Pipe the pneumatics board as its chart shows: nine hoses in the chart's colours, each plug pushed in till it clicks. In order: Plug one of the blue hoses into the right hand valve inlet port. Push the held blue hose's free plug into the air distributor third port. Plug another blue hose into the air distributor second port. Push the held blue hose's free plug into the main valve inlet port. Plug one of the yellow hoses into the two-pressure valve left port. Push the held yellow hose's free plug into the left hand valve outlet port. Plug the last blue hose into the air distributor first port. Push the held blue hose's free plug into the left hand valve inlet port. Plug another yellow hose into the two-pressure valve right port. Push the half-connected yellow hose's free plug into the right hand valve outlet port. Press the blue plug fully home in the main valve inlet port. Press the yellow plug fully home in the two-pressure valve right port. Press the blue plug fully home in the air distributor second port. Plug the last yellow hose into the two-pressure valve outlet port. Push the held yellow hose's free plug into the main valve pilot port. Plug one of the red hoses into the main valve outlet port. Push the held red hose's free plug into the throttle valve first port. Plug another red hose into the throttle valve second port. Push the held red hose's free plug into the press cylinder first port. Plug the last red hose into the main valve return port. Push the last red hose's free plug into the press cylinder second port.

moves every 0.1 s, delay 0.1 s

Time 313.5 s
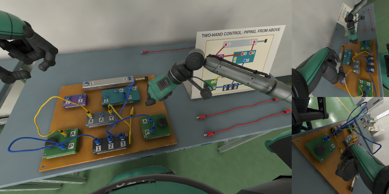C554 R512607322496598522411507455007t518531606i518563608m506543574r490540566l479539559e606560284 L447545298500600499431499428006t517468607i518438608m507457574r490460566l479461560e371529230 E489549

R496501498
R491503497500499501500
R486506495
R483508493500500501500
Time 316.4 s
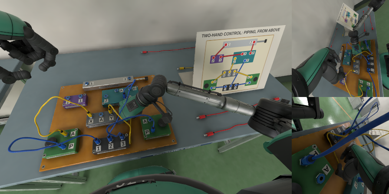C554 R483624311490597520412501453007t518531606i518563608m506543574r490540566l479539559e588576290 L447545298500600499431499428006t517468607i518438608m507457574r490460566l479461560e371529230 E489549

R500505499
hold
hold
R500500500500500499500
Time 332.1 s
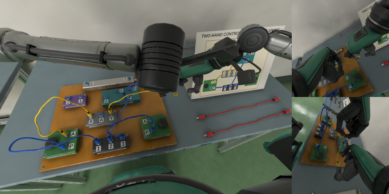C554 R530585319501600500402501518025t517520607i516574608m506544574r490541566l478540559e622536268 L511572311517598504518500402000t518461606i519449608m507455563r490457556l478458551e422528292 E489549

hold
hold
hold
hold
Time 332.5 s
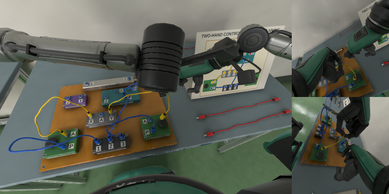C554 R530585319501600500402501518025t517519607i516574608m506544574r490540566l479539560e622536268 L511572311517598504518500402000t518461606i519449608m507455563r490457556l478458551e422528292 E489549

R504497501
R509495502
R515492503
R520491504500501500500
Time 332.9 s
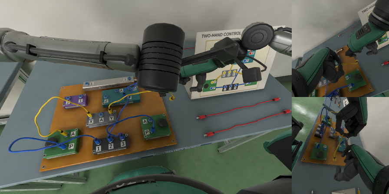C554 R532583319501600500402501517025t517519607i516574608m506544574r490540566l479539560e622534266 L511572311518598504518500402000t518461606i519449608m507455563r490457556l478458551e422528292 E489549

R521490504
R521489504
R521489504
R521490504
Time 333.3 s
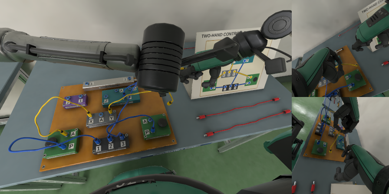C554 R542579321501600500402501518025t517519607i516574608m506544574r490540566l479539560e624526260 L511572311518598504518500402000t518461606i519449608m507455563r490457556l478458551e422528292 E489549

R517492503
R512495502500500500500
R506497501
hold
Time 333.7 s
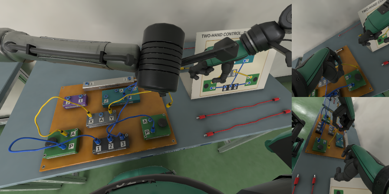C554 R548576322501600500402501518025t517519607i516574608m506544574r490540566l479539560e624521256 L511572311518598504518500402000t518461606i519449608m507455563r490457556l478458551e422528292 E489549

hold
hold
hold
Rt500500501i500501502m500500501
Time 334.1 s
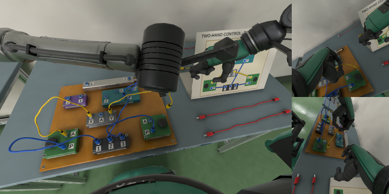C554 R548576322501600500402501518025t517519607i516574608m506544574r490540566l479539560e624521255 L511572311518598504518500402000t518461606i519449608m507455563r490457556l478458551e422528292 E489549

Rt501495509i500508511m499501514
Rt503484516i501520517m499514535
Rt498474515i505526513m499545547
Rt500475508i507521505m501554535
